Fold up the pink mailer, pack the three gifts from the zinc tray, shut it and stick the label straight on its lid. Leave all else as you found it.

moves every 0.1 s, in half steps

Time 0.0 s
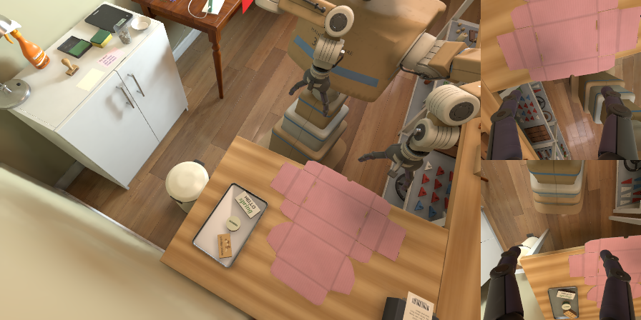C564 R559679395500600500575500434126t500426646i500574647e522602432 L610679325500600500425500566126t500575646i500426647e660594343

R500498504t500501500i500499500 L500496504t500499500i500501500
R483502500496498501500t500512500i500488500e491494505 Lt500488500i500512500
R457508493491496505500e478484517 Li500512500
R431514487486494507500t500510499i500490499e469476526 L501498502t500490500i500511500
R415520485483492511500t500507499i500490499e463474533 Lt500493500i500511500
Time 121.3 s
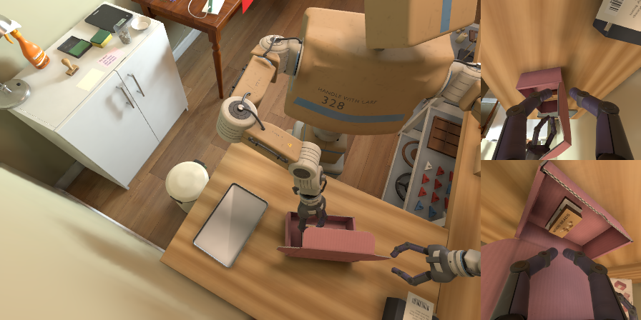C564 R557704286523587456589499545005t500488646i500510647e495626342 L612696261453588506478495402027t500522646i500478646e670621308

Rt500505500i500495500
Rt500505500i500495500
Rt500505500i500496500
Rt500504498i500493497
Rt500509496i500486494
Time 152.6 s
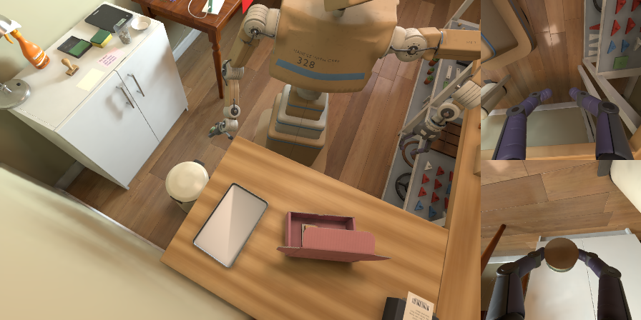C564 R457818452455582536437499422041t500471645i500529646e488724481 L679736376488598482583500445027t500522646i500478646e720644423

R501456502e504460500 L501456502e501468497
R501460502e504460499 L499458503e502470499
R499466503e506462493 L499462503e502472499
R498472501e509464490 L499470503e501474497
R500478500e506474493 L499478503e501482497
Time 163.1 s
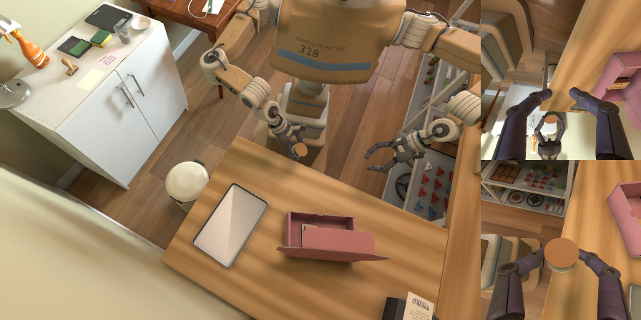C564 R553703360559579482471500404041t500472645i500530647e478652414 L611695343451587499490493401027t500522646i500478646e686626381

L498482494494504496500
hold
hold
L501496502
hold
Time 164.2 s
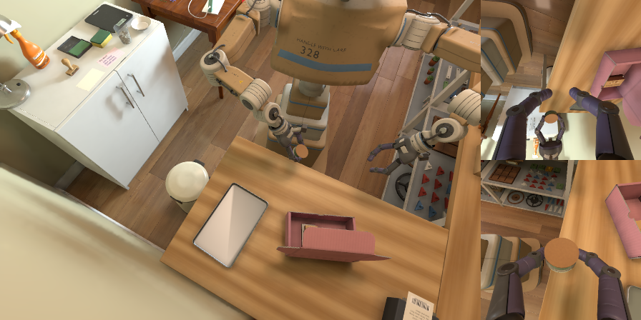C564 R553703357559579482471500404041t500472645i500530647e478652411 L612693339452588497488491401027t500522646i500478646e686624379

B523508502
B528510502
Rt500515496i500476493 B532512502
B535514502
B539515502
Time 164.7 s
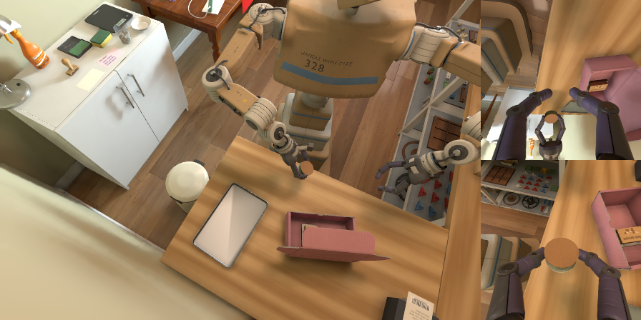C564 R556703341559579483472500404041t500471645i500530647e481652394 L615693323452588497489491401027t500522646i500478646e688624363

B541515503
B543516503
B543516503
B542516503
B539515503
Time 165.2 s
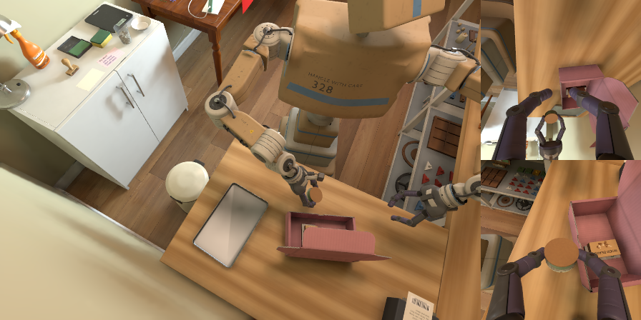C564 R561703314559579484473500404041t500471645i500530647e484652368 L620693296452588497490491401027t500522646i500478646e693624340

B537514502
B535513502
B530511502
B525509502
B519507502
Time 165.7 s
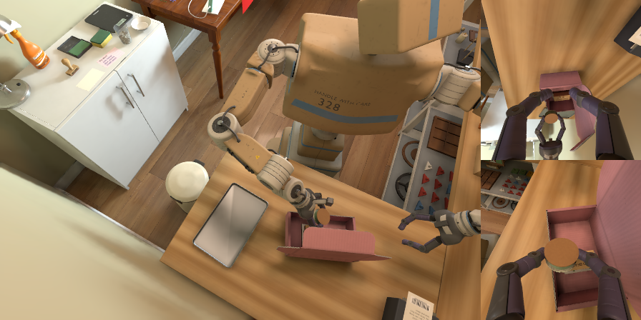C564 R564703296560579484474500403041t500471645i500530647e487652349 L623693280452588497491491401027t500522646i500478646e696624323

B514506501
B508503500
hold
hold
hold
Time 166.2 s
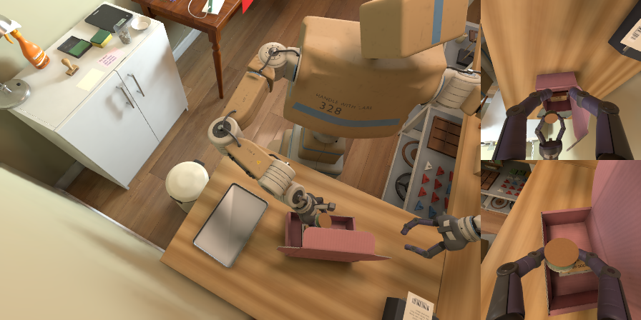C564 R565703294560579484474500403041t500471645i500530647e488652345 L624693277452588496491491401027t500522646i500478646e697624319

hold
hold
R518514491499510498500
R537532480499522496500
R548544474499526496500
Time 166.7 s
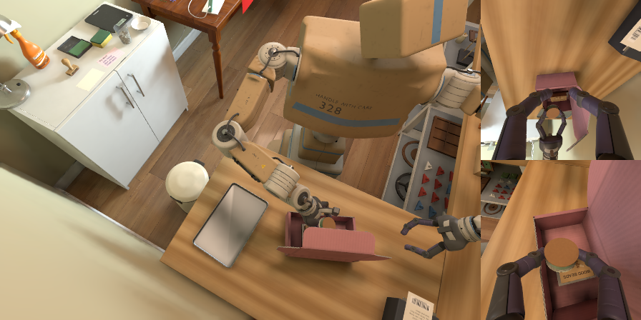C564 R570708290559578478464501407041t500471645i500530647e491655344 L624693277452588496491491401027t500522646i500478646e697624319

R547548472497526497500
R541550472496518495500
R528548472496510495500
R519548476496504495500
R516546479
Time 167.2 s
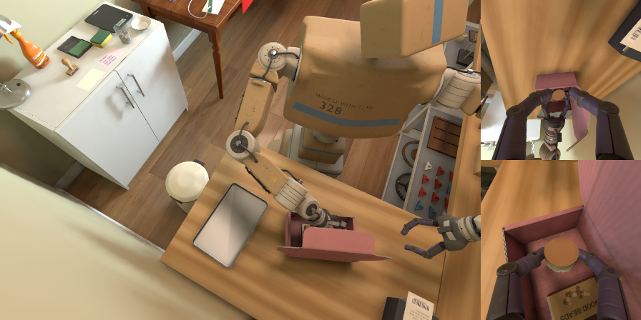C564 R579721282559575470454500411041t500471645i500530647e500665343 L624693277452588496491491401027t500522646i500478646e697624319

R508540488497498497500
R503534497
R501526502
R500514504500498500500t500511497i500481495
Rt500504499i500494499
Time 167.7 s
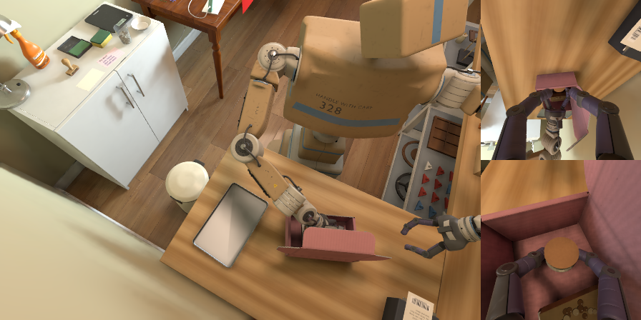C564 R580730281560574471456500410042t500471645i500530647e503669343 L624693277452588496491491401027t500522646i500478646e697624319

R499502503t500499500i500501500
Rt500497500i500503500
Rt500495500i500505500
Rt500489500i500510500
Rt500491501i500508500
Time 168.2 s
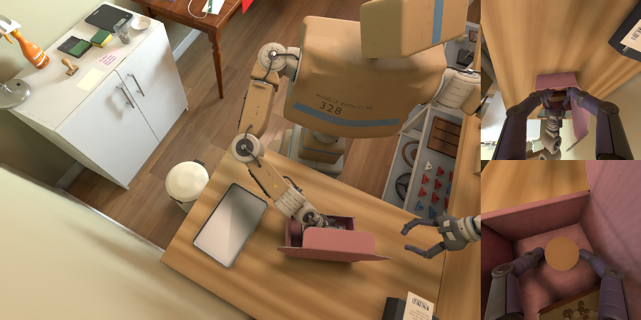C564 R580730281560574471456500410059t500462646i500538647e504670343 L624693277452588496491491401027t500522646i500478646e697624319

Ri500505500
Rt500499500i500501500
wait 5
R497496503
hold
hold
hold
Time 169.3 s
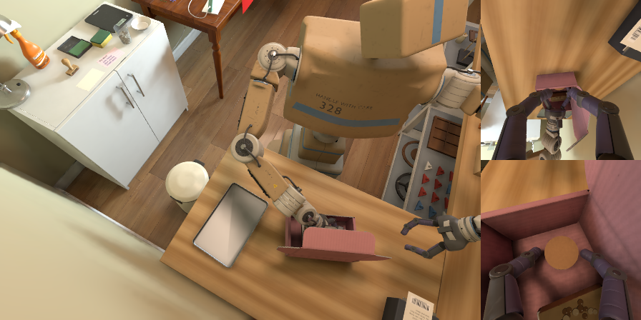C564 R580730281560574471456500410064t500460646i500540647e503669343 L624693277452588496491491401027t500522646i500478646e697624319

R497476503500502500500
R493454505500504500500e487474494
R485434516501504502500
R475420531500500506500t500506500i500494500
R463422537495482510500t500512500i500488500
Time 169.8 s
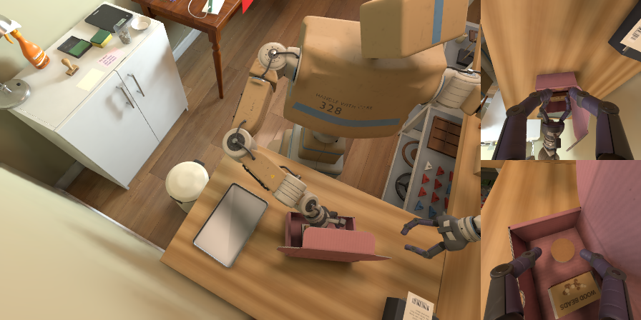C564 R577717283558576469454499411061t500461646i500539647e497663343 L624693277452588496491491401027t500522646i500478646e697624319

R452432542489464515500t500512500i500488500
R446446539484450519500t500512500i500488500
R448458532482444520500t500502500i500497500
R449464528479442519500t500507498i500489497
R449470523476442515500t500502500i500497499
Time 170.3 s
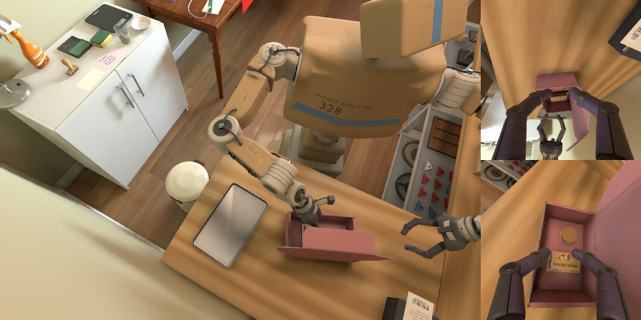C564 R562703293555581482503477403029t500476645i500522646e488650345 L624693277452588496491491401027t500522646i500478646e697624319

R449476517473444514500t500507498i500490497
R451480512473446514500t500501501i500500501
R450482508471444513500t500503500i500495500e484462508
R451484506472446511500t500497501i500503502
R453486505472446511500t500499501i500502501
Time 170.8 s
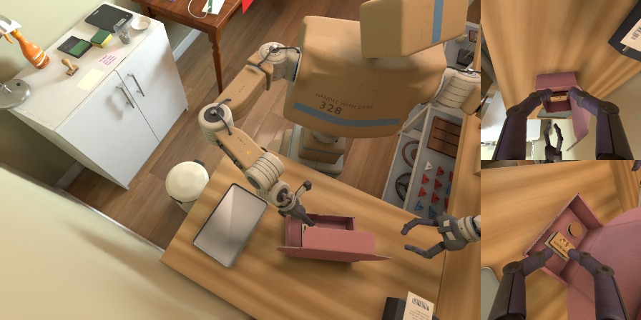C564 R548699295553584488552457427024t500479645i500519646e482641348 L624693277452588496491491401027t500522646i500478646e697624319

R453488505470444511500
R454488502469446509500
R453488500469446509500
R457488499469446509500
R459490498467444510500
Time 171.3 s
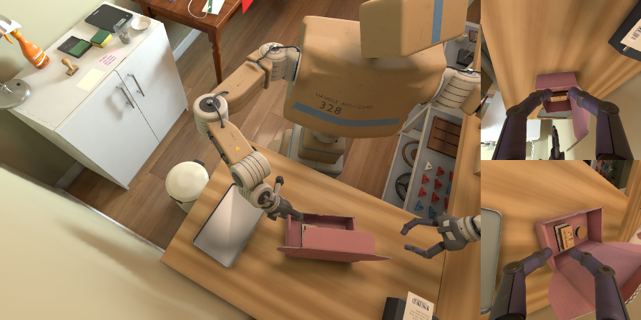C564 R536697295551585490582448476026t500478646i500521646e478635351 L624693277452588496491491401027t500522646i500478646e697624319

R463492493467444510500
R468492489470446511500 L498498501
R472494483469446509500 L488500490
R476494481467446510500 L476502477
R476496477467444510500 L465506464
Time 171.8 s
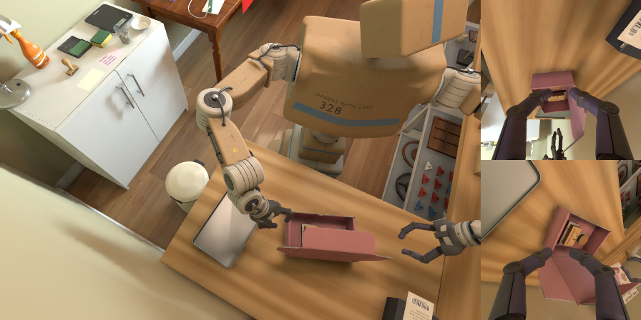C564 R528695290548587491584458535026t500478646i500521646e480629351 L620694273452588497491491401027t500522646i500478646e693624317

R478498476469446509500 L460508457497500499500
R481496473467446508500 L461506459
R484496474467446508500 L469504469498500501500
R484498474469446509500 L484500485
R483498472467446510500
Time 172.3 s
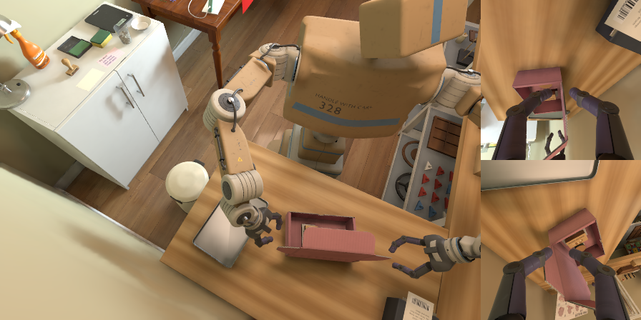C564 R523696282547588490559477577026t500478646i500521646e488625347 L613696264452588496491491401027t500522646i500478646e681625312

R485496471467446508500
R486498473469446508500
R483498472467446508500
R484498474469450508500
R491498486481470505500
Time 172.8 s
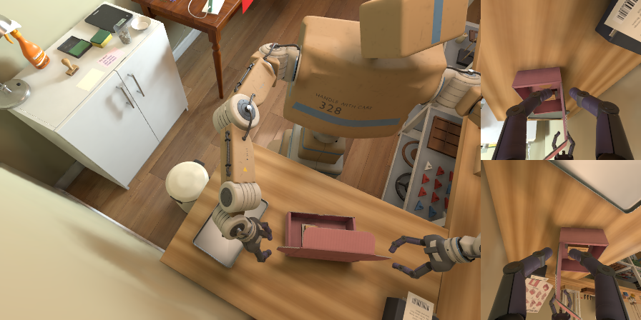C564 R518695273546588487511509599026t500478646i500521646e495625343 L613696264452588496491490401027t500522646i500478646e681625312

R497498499493490503500
hold
hold
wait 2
R502498506
R503500507
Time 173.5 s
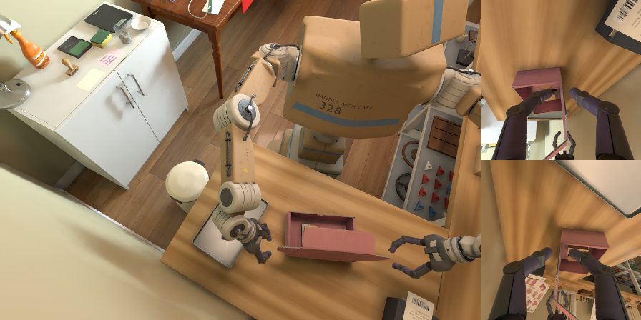C564 R518696273546588487509510599026t500478646i500521646e495625343 L613696264452588496491490401027t500522646i500478646e681625312

hold
hold
hold
R513502501t500503499i500497499 L486504503t500497499i500504499
R523506500t500507497i500491497 L472512504t500491497i500513496
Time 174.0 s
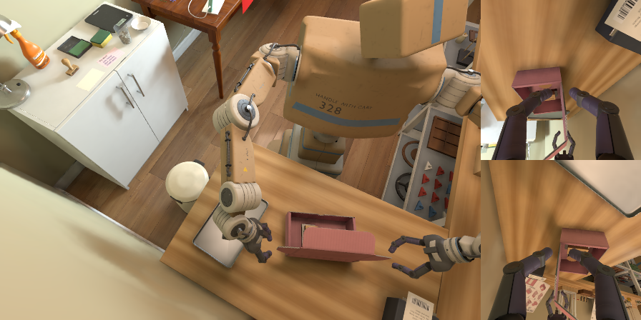C564 R519696273546588487509510599025t500479646i500521646e496625343 L612696264452588496491490401026t500521646i500479646e680625311

R527510498502500499500t500503499i500496499 L465516504t500496500i500504500
R528510500t500509497i500487496 L467514504i500501500
R528508500t500500501i500498500 L479506506t500491497i500514495
R526508501t500509497i500486495 Lt500497500i500502501
R516504503t500500502i500502503 Lt500498501i500500502
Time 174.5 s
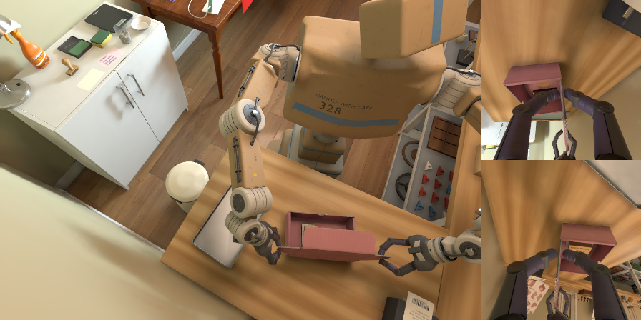C564 R526699272546588488509509599008t500486644i500510643e499627341 L605700265452588496491490401005t500512644i500491643e675628310

R506500504t500500502i500502503 L501498502t500506502i500498503
Rt500500501i500500501 L501498502i500502501
Rt500515493i500479489 Li500504501
Rt500526485i500464476 Li500504500
Rt500499501i500502502 Li500505500
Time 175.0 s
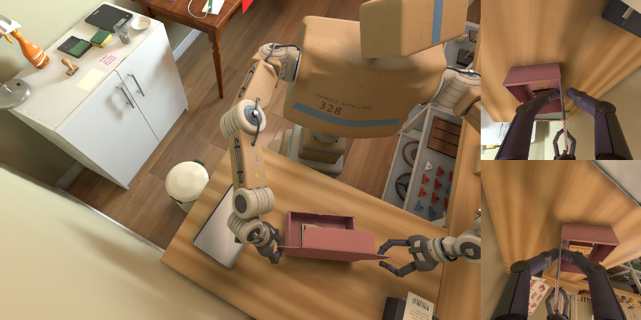C564 R527700272546588487509509599000t500491644i500505643e499628341 L605700264452588496491490401009t500517646i500492647e676628310

Rt500510496i500487494 Lt500495499i500507497
Rt500521488i500472482 Lt500484494i500522488
Rt500526483i500465474 Lt500474487i500534476
Rt500526484i500465474 Lt500473484i500536471
Lt500473484i500536472
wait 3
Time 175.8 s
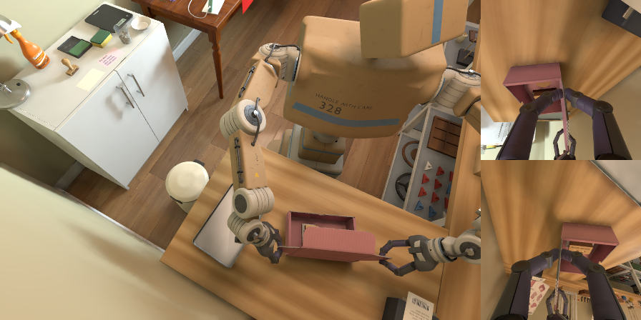C564 R527700272546588487509509599000t500492644i500505643e499628341 L605700264452588496491490401000t500511644i500499644e675628310

hold
R500498504500502500500 L501496504500496500500
R500500511499520498500 L501498508500480500500
R502500516499538496500e440494529 L500498513499462503500
R501498519500546496500 L498496518500454504500
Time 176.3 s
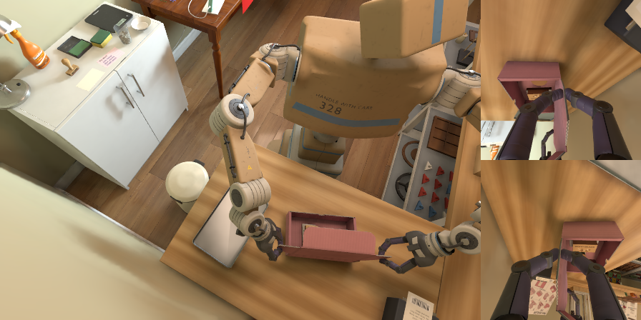C564 R528700272545587481523509597000t500492644i500505643e492627344 L605700265453587489505490401000t500511644i500499644e679629310

R503498518500548496500 L498498518501452504500
R505500519501548497500 L499500520501452504500
R508500522499546498500 L496500523501454502500
R511500524500546500500 L494500524500454500500e486494497
R512500521502548499500 L493498522503452501500e474490495
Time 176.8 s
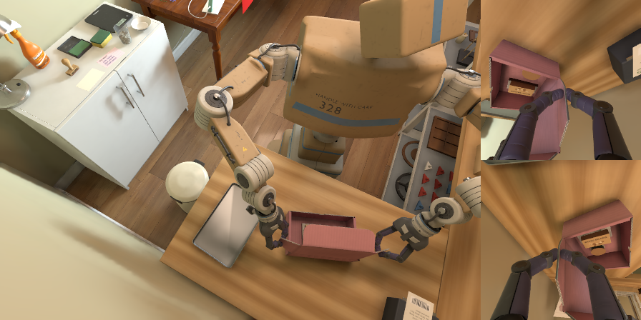C564 R529700277532587462566509575000t500492644i500505643e480628351 L604700270462587468551491415000t500512644i500499644e682630311

R511500519503548497500 L491498521505452502500e465494492
R513500517505546496500 L490498519505454502500e459490492
R516498513511546494500 L487498518510454503500e452488492
R519498512514544493500 L487496516514454503500e448496492
R521498509514544493500 L483496513515454505500e448496494
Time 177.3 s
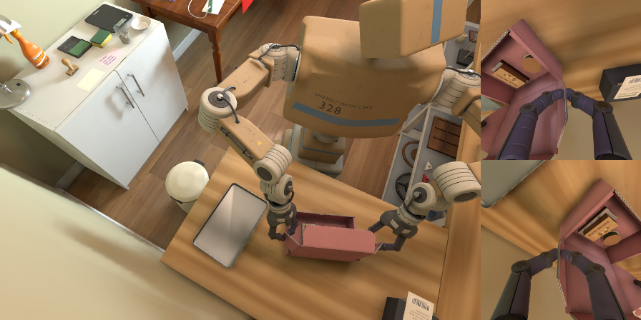C564 R533700280520588458590501544000t500492644i500505643e483627350 L601700274474589462580498440000t500512644i500499644e671627309

R521498509512544493500 L483496513515456505500e448486498
R521498509512544491500 L482498513514456508500e451480501
R522498509510546488500 L482498513511454511500e456486502
R527500509504544483500 L480500514507456514500e465490503
R527504509500542483500 L478502515504458516500e471494502
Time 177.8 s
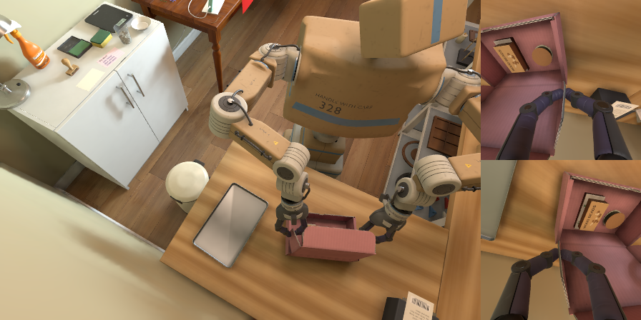C564 R538700282512590459599489504000t500492644i500505643e490627345 L597700277481591462597511478000t500511644i500498644e660623309

R524508512495536481500 L480506516497464520500e487506499
R521512516486524480500 L485512518489474523500
R513520518474506478500 L493520522479492525500
R504526522467492480500 L502526523471508524500
R500526522467488487500 L506526521469512520500
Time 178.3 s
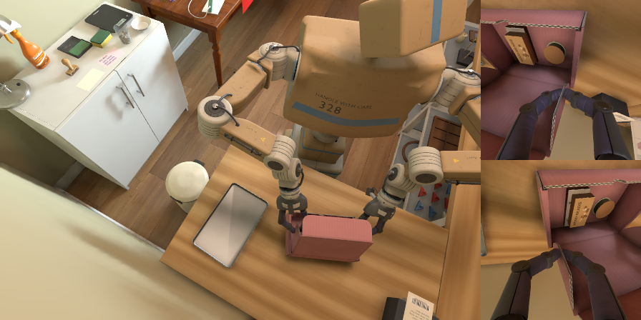C564 R542704286520579442595470493000t500493643i500506644e481636350 L593704281470580447595529490000t500510643i500498645e662627308

R500524517470490494500e451550535 L506524515473510512500e521552492
R501522515471492496500t500524486i500463473e460550534 L505522513474508510500
R501522515473490495500 L505522513473508508500t500476486i500537470
R501524515473490495500 L504524516473508508500
R499522513473492497500 L503522514475508507500
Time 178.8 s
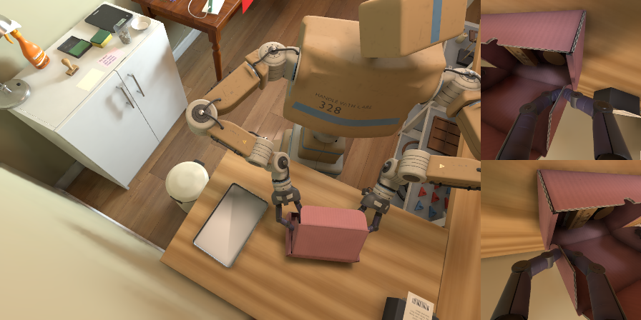C564 R542710290529559425594466510000t500493643i500506645e469651360 L594710285458559431591533473000t500510643i500497645e665640307

R497512510483496500500t500523486i500462471 L504512509485504506500
hold
L502498506
hold
Rt500518491i500470480
Rt500506497i500488494
Rt500499500i500501500
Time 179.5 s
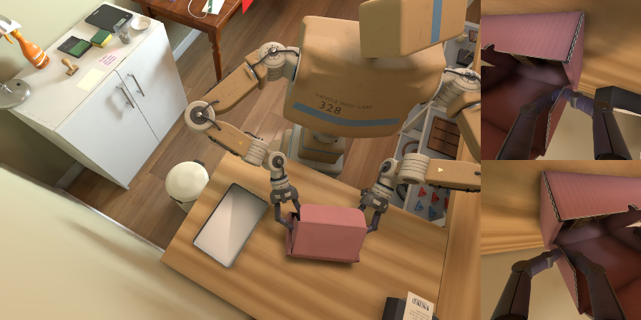C564 R542711290530555422594468513000t500492644i500507645e467656364 L594711285457555429590533471000t500510643i500497645e667644307

Rt500497500i500503500
Rt500495500i500504500 Lt500476487i500538469
Rt500491501i500509500
Rt500489502i500509501
Rt500493502
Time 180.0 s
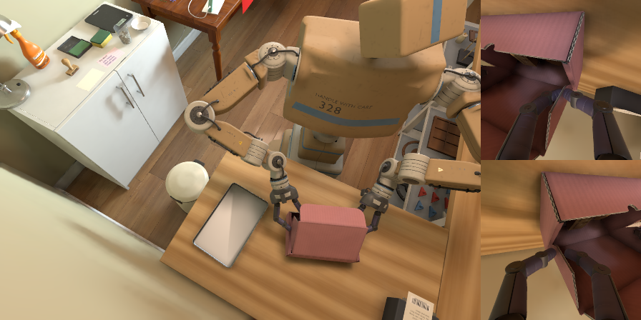C564 R542711290530555422594467513016t500482645i500515645e467656364 L594711285456555429590533471000t500510643i500497645e667644307

Rt500498501
hold
R501498504t500500501i500502500
R502506516506500500500t500499500
R493510528515496501500t500494500i500507500
R465492526520488501500t500484500i500516501
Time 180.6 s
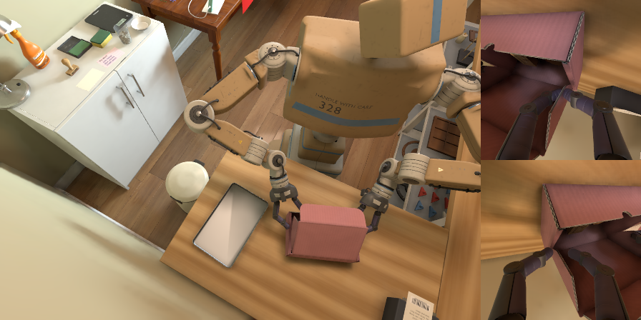C564 R541713293531559425593467512025t500478646i500520646e466655364 L594711285456555429590533471000t500510643i500497645e667644307

R439470519520480503500t500486500
R452450509518464508500 Li500538468
R481434501513450512500i500504500
R500426496507444512500i500503499e504436494
R506428493505442513500
